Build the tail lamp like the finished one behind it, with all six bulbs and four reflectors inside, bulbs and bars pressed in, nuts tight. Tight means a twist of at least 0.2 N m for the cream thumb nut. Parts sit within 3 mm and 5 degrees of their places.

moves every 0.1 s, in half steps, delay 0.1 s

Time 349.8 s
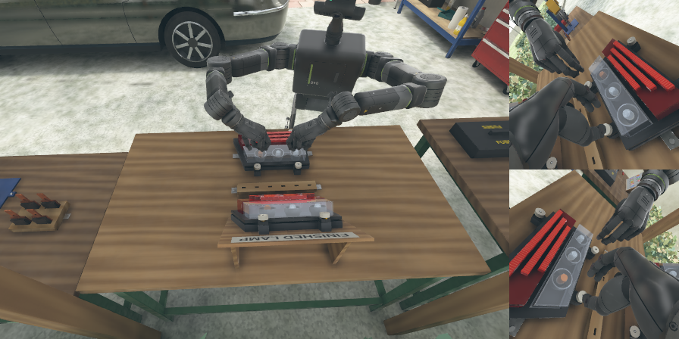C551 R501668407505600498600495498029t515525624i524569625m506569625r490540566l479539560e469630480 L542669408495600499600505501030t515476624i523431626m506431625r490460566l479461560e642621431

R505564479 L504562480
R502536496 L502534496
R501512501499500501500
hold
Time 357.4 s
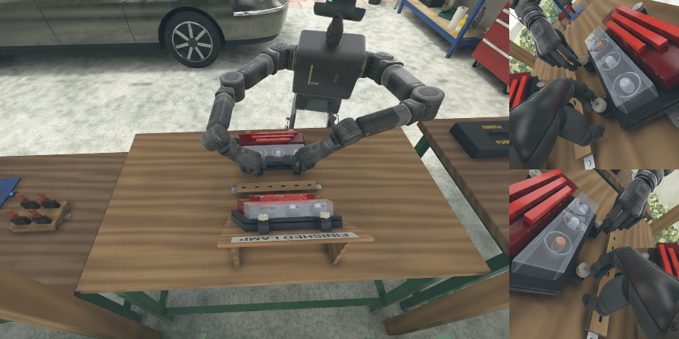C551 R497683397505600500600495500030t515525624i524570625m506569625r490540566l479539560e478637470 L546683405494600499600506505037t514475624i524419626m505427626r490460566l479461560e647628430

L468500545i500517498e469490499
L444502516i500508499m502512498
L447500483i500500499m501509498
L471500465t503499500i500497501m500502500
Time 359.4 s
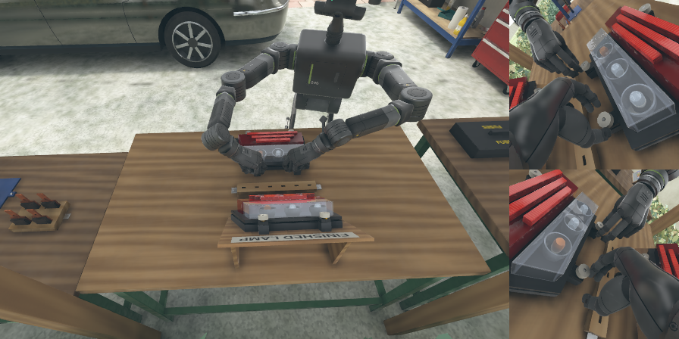C551 R497683397505600500600495500029t515525624i524569626m506569625r490540566l479539560e479637470 L540684400495600500600505504032t517477624i524431625m506431625r490460566l479461560e638631429

L558498525t497497499e561490504
L529496544t499501500
L507498558t501502501i500508499
L497498562t501502501i500515499
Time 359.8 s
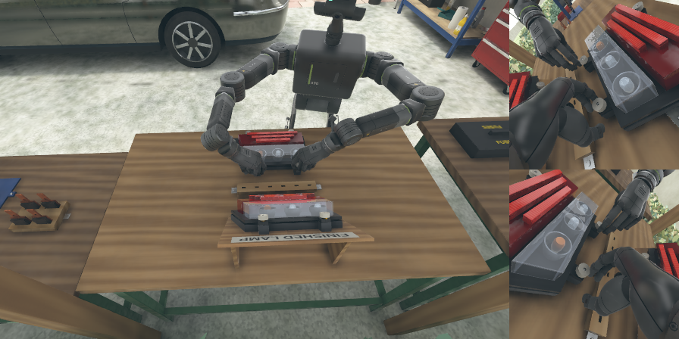C551 R497683397505600500600495500030t515525624i524570626m506569625r490540566l479539560e479637470 L546684404494600499600506505037t514475624i524419626m505427626r490460566l479461560e647628430

Ri500498499 L468500545i499517499
L442500520i499512499m502511498
L447498486i500501500m502511498
Ri501498500 L472500466t503499500i500496500m501502499
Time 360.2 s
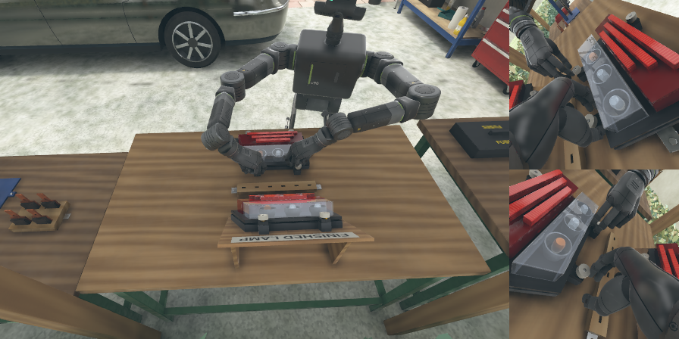C551 R497683398505600500600495500029t515525624i523569625m506569625r490540566l479539560e479637470 L538684409495600500600505504029t514477625i524436625m506432625r490460566l479461560e639629430

L494500452t501498500m500499500e470516497
L500500446t495494499i500497500
L501500456t492493499
L501500472t486490499
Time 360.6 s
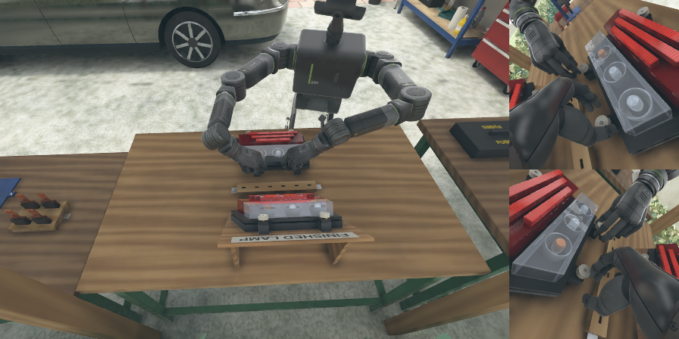C551 R497683398505600499600495500029t515525624i523568625m506569625r490540566l479539560e479638470 L538684401495600501600504505040t528486625i524431625m506431625r490460566l479461560e636631429

Ri502499499 Lt486485498
Lt492493499
Ri502499499 Lt497500500
Ri501499500 Lt500503501
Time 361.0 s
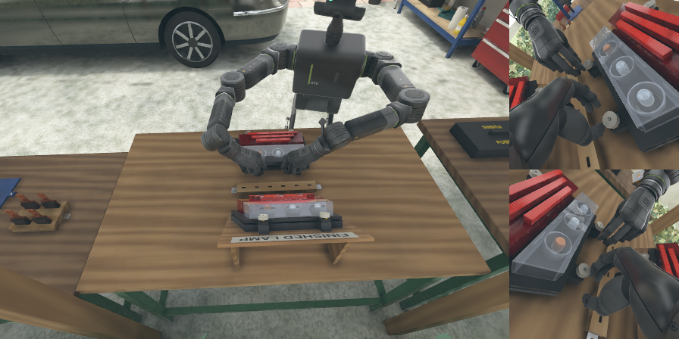C551 R497683397505600500600495500030t515525624i524569625m506569625r490540566l479539560e479637470 L537684399495600500600505504026t513472624i524431625m506431625r490460566l479461560e635631429

hold
L503494503
Lt501501500
hold
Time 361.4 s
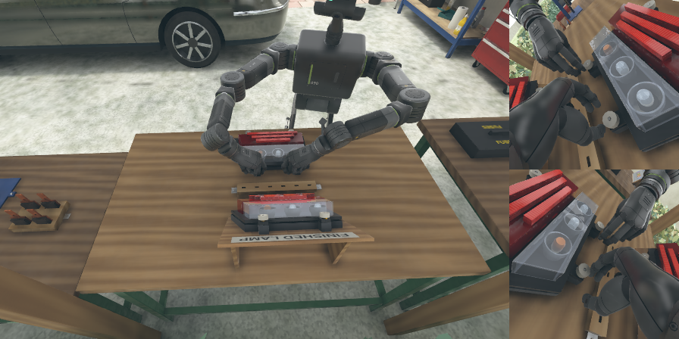C551 R497683397505600500600495500030t515525624i524570625m506569625r490540566l479539560e479637470 L538684399495600500600505504029t514475624i524431625m506431625r490460566l479461560e635631429

hold
hold
Ri501498500 L536498507
L567498514
L564498528
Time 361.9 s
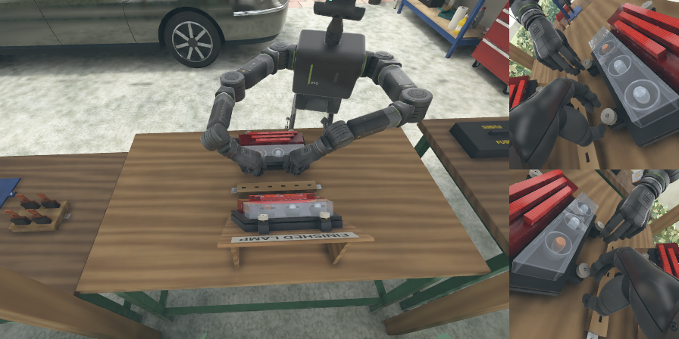C551 R497683397505600500600495500030t515525624i524570625m506569625r490540566l479539560e479637470 L544684400495600500600505504030t515476624i524431625m506431625r490460566l479461560e642631429

L531498542
L509500560i501509499e517482504
L497500568i503515499
Ri501498500 L468500551i502519498
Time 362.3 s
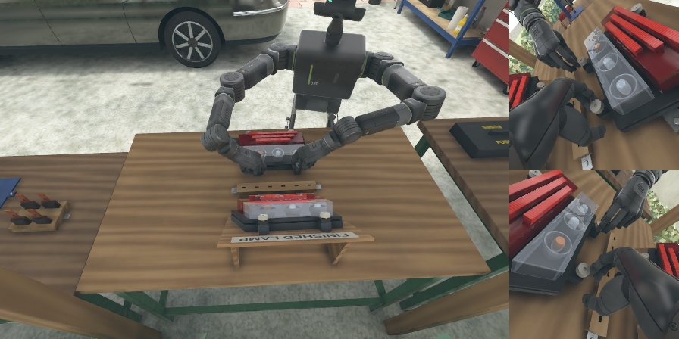C551 R497683397505600500600495500030t515525624i524570626m506569625r490540566l479539560e478637470 L546683406494600499600506506039t515476624i524421626m503422627r490460566l479461560e648627430

L442502528i500517497m504509498
L447500492i500503499m503511497
L472500466i500497501m501503500
L492498450t502499500i500495501m500500501
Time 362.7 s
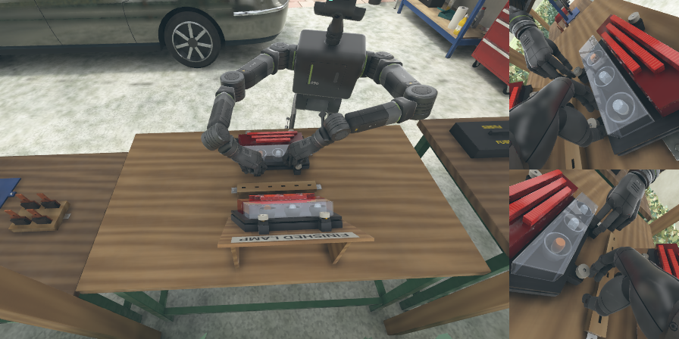C551 R497683397505600499600495500029t515525624i524569626m506569625r490540566l479539560e479637470 L538684407495600500600505504031t519480625i524435625m507432625r490460566l479461560e639629430

L501498448t496495500i500496501m500498501
L517498460t492493499e500508500
L533498480497496500500t489489499
L529498520497476500500t493492499
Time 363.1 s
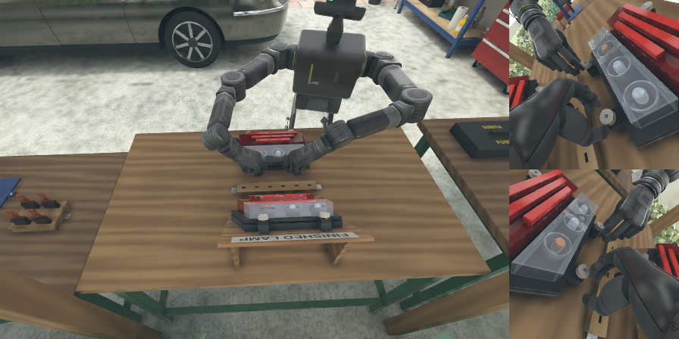C551 R497683397505600500600495500029t515525624i524569626m506569625r490540566l479539560e479637470 L541684399495600500600505505030t517476624i524431625m507430626r490460566l479461560e639630429

Ri501499499 L513496545499456501500t497499500
L501494540499442501500t499501500
L499494517500444500500t501502500
L498494504500462500500e481452512
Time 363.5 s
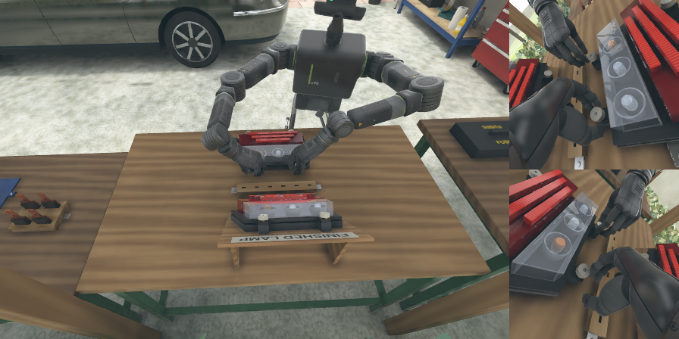C551 R497683397505600500600495500030t515525624i524569625m506569625r490540566l479539560e479637470 L543684405495600497592505538029t515475624i524431625m507430626r490460566l479461560e642617432

Ri501499500 L500496503501484501500
hold
hold
hold
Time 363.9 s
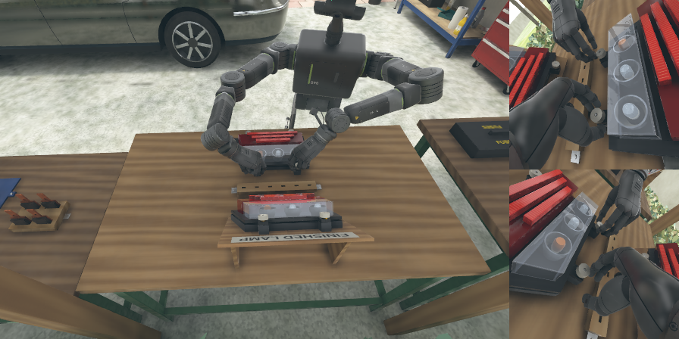C551 R497683397505600500600495500030t515525624i524569625m506569625r490540566l479539560e479637470 L542683405495600498589505544030t515475624i524431625m507430626r490460566l479461560e641614433

hold
L501498501
L500498503
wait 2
Ri501498500
L503498503
hold
Lt500495500i500505500m500506500
hold
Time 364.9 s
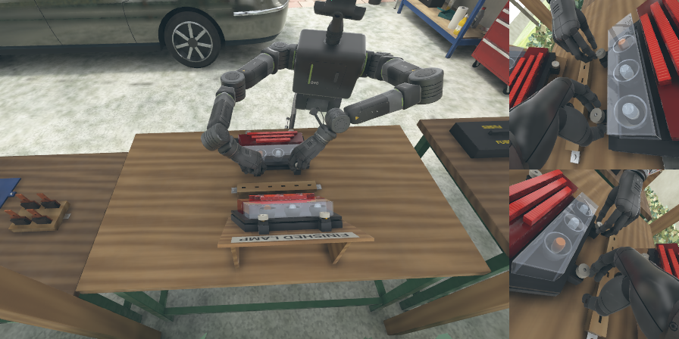C551 R497683397505600500600495500029t515525624i524569626m506569625r490540566l479539560e479637470 L542684405495600498589505544030t515475624i524431625m507430626r490460566l479461560e641615433

Lt500495500i500506500m500506500
Lt500496500i500501500m499501500
Lt500501500i500502500m499502499
Lt501487496i499508498m499508497r500500498l500500498
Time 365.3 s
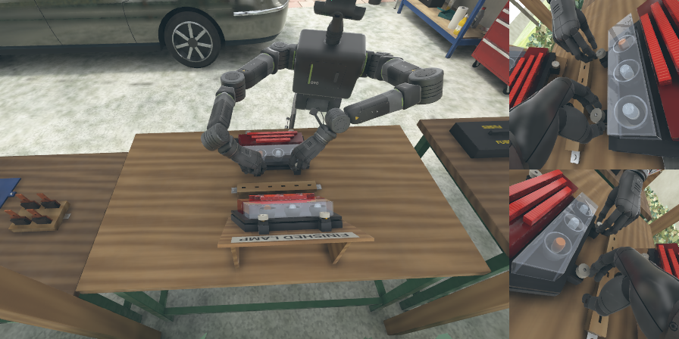C551 R497683397505600500600495500029t515525624i524569626m506569625r490540566l479539560e479637470 L542684405495600498589505544021t515471625i524435626m506435626r490460566l479461560e641615433

Lt503473489i498515494m499515493r500500497
Ri501499499 Lt505463483i497520492m499520491l501500497
Lt504465483r500500497l501499497
Li496519493r500500497
L501496501500510500500r500500497l501500498
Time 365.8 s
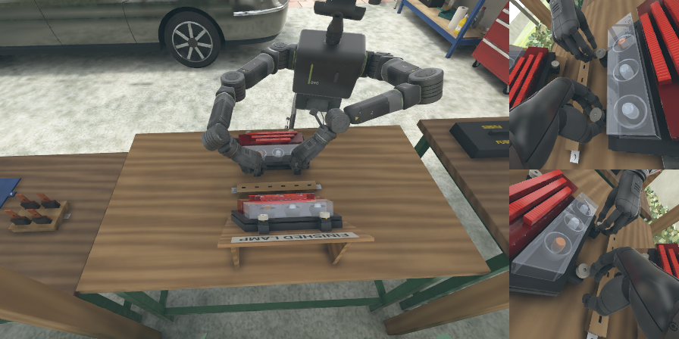C551 R497683397505600500600495500030t515525624i524569625m506569625r490540566l479539560e479637470 L542684405495600498589505545015t516468623i525437625m504439625r490460563l479460557e641615433

L501496501500532500500r500500497l500500498
L500496500500548500500
L500498500500556500500t502466484i496521492m501516492r500500497l500500498
Ri501499500 L501496501500556500500
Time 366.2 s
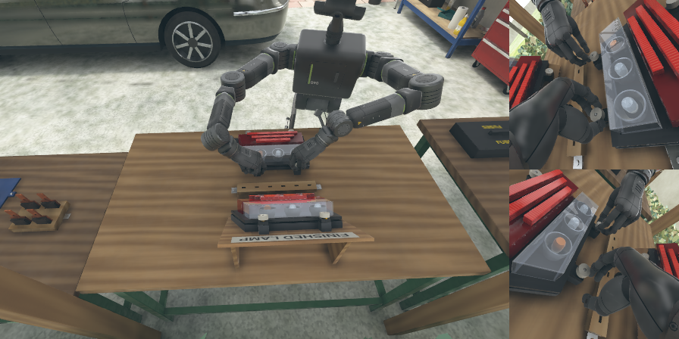C551 R497683397505600500600495500030t515525624i524569625m506569625r490540566l479539560e479637470 L542684405495600499597505524014t519468624i524436625m504440624r491460560l479460554e642624430

L500496503499558501500t497466483m501514493r499499498l500499498
L500496503499558501500
L500496503499558501500t494466484i498523491m501513494e458540495
Ri501498500 L498498504500546500500t492466484r500499499l500499499
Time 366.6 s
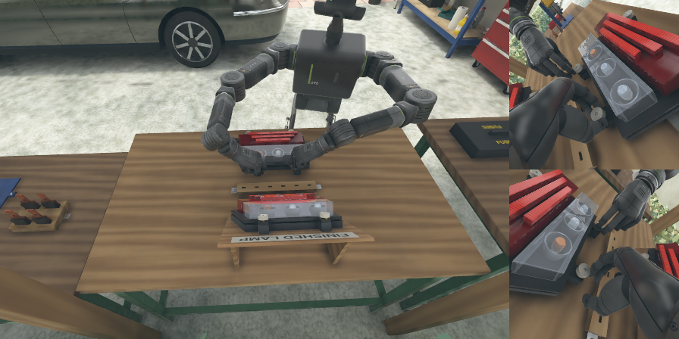C551 R497683397505600500600495500030t515525624i524570625m506569625r490540566l479539560e479637470 L542684404495600501599505486014t523467623i522435626m504441624r490459557l479459552e638634429

L500496506500528500500
Lt490465483m500511494r500499499l500499499
Ri501498500
hold
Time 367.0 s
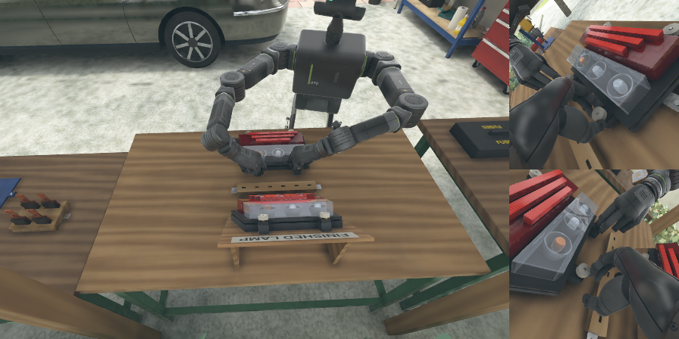C551 R497683397505600500600495500030t515525624i524570625m506569625r490540566l479539560e479637470 L542684404495600502595506470014t517467624i523435626m505443624r490458556l478458551e635636429

L502496509t497474489i498518494m500507496r500499499
Ri501498500 Lt499491497i499506498m501503499r500499500
Lt501501500i500499500m500499500r500501500
Lt501501500i500499500m500499500r500501500
Lt500502500i500499500m500498500
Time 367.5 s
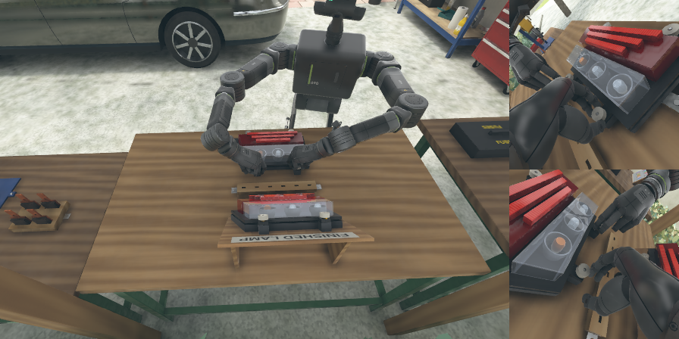C551 R497683397505600500600495500030t515525624i524570626m506569625r490540566l479539560e479637470 L542684404495600502595506470018t517470624i523433626m505441625r490459556l478458551e635636429

Lt500501500i500498500m500498500
Lt500505500i500495500m500494500r500500502l500501501
Lt499506500m501491500r500502503
Lt498505500i500499499m501490500r500501506l501502505
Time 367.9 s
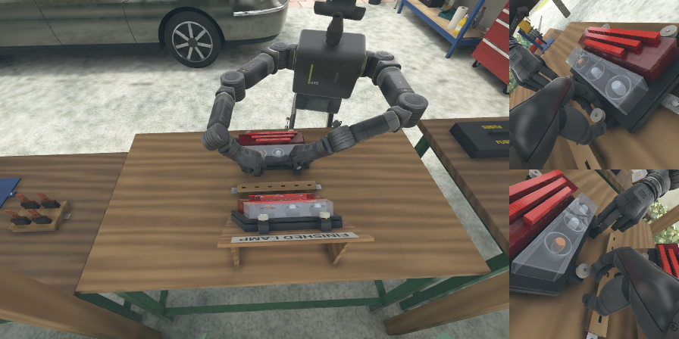C551 R497683397505600500600495500030t515525624i524569626m506569625r490540566l479539560e479637470 L542684405495600503595506469027t517474624i523429626m505435625r490459558l478459552e635636429

Lt498502500m502495500r500501504l501501503
Ri501498499 L501498501497494500500m501499500r500500503l501502504
L503498503499476499500i501501500r500500502l501502503
L504498504499454499500r500500502
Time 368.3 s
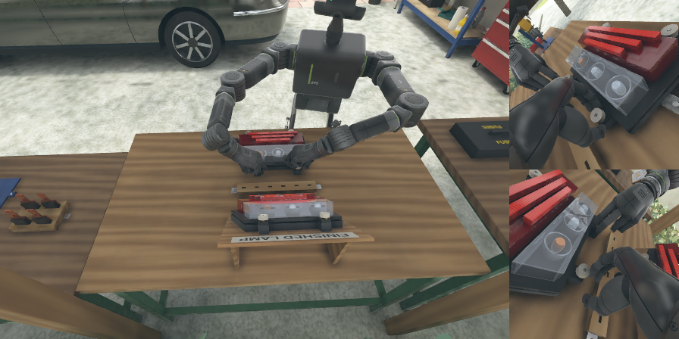C551 R497683397505600500600495500029t515525624i524569625m506569625r490540566l479539560e479637470 L542684405495600501597505475031t515476624i523430625m506430625r490460562l479461556e637635429

L505498506500436500500r500500502l500500502e537452505
L503496506499428501500r500500502e524420511
L501496504499428501500r500500502
L500496506499430501500l500499501e479402522
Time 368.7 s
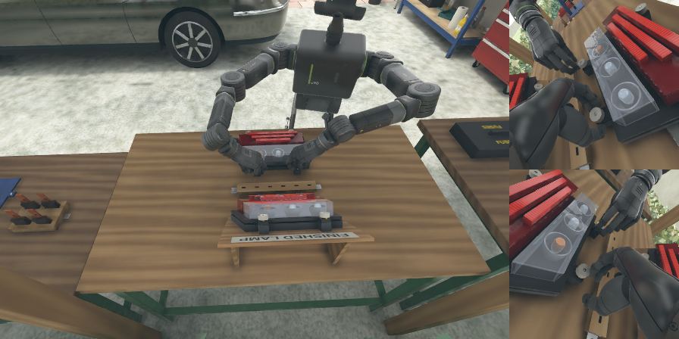C551 R497683397505600500600495500029t515525624i524569625m506569625r490540566l479539560e479637470 L542684405495600498598505521031t515476624i524431625m506430625r490460565l479461558e642621431

L500498506501434501500
L500496503501454501500
Ri501499500
L503498503500494500500
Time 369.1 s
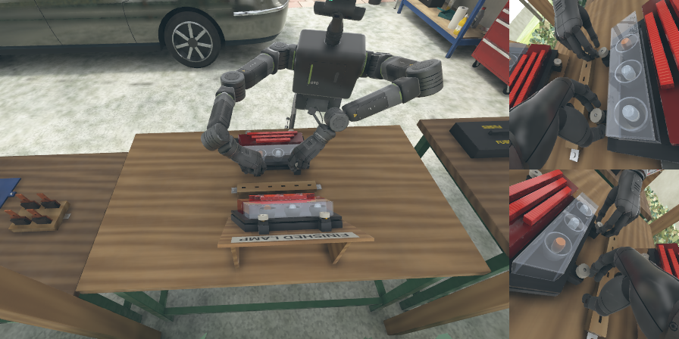C551 R497683397505600500600495500030t515525624i524569625m506569625r490540566l479539560e479637470 L542684405495600497586505550031t515476624i524431625m506430625r490460566l479461559e638609435

hold
hold
hold
R536500510e497496503
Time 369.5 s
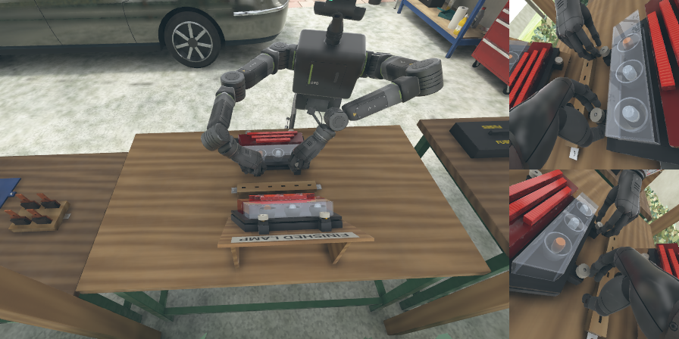C551 R497683397505600500600495500030t515525624i524569625m506569625r490540566l479539560e479637470 L542684405496600497586505551031t515476624i524431625m506430625r490460566l479461559e638608435

R567500517
R564498531
R529496541i500501500
R509498551i499501500
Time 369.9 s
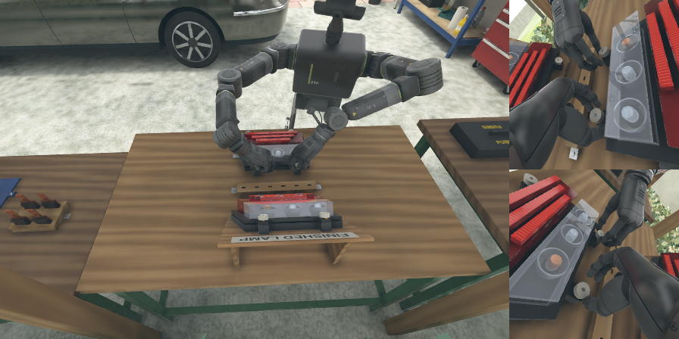C551 R506683402504600499600496500033t508520624i525568625m506569625r490540566l479539560e473637475 L542684405496600497586505551031t515476624i524431625m506430625r490460566l479461559e637608435

R500498557t508505500i499501500
R473498541t513510500
R446498512t511513499
R447498481t503504500e521498478
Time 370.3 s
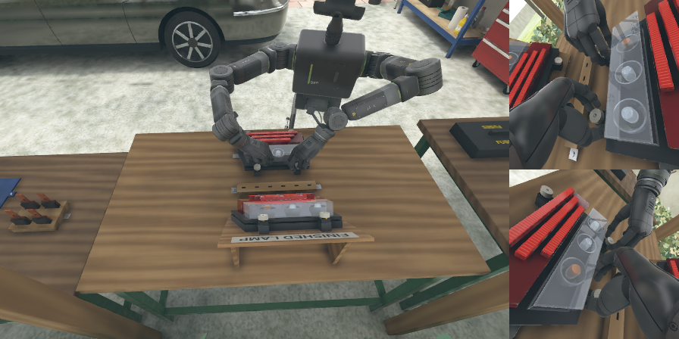C551 R501683409505600500600495500030t517525624i523571625m506569625r490540566l479539560e467638481 L542683406496600497586505551031t515476624i524431625m506430625r490460566l479461559e638608435

R471500462t499500500e542496457
R488500448t497498500e559496443 L500498500
R497502446m498490498
R527502464m499489498
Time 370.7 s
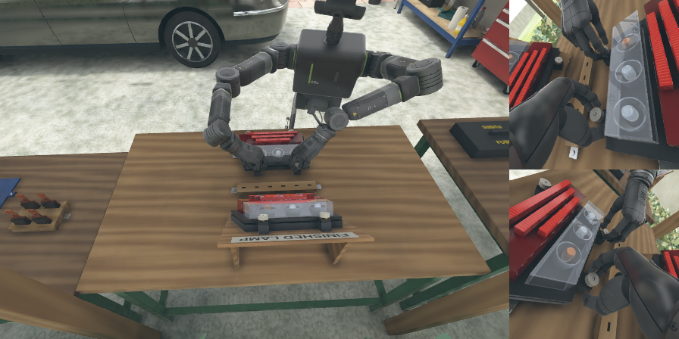C551 R498683401506600500600494501035t516525624i526578626m506571625r490540566l479539560e477637472 L543683405495600497586505551031t515476624i524431625m506430625r490460566l479461559e637608435

R558502493i498489499m500497500
R557498524i499494499m500501500
R531492542i500499500
R509494554i500501500e453496543
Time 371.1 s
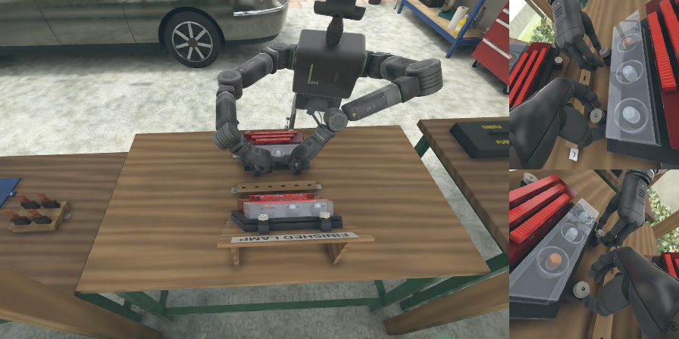C551 R506684402504600500600496501032t508521624i523568625m506569625r490540566l479539560e474637475 L542684405496600497586505551031t515476624i524431625m506430625r490460566l479461559e637608435

R500496557
R471496540t513510500
R444496510t510513500
R446498482t504505500
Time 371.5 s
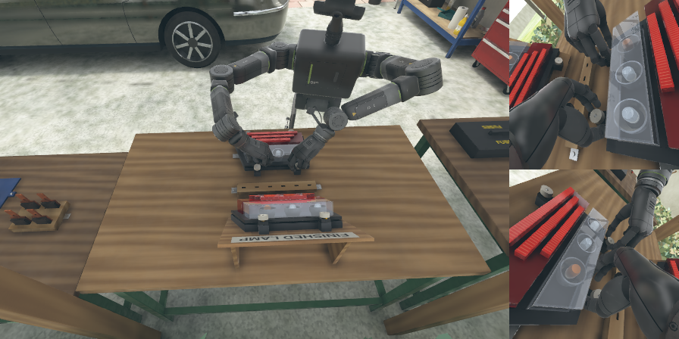C551 R501683409505600500600495500030t517525624i523570625m506569625r490540566l479539560e467637481 L542683405496600497586505551031t515476624i524431625m506430625r490460566l479461559e638608435

R471500462t499500500
R488500448t497498500m500494499
R500502446m499489498
R529502466i498493499m500489498
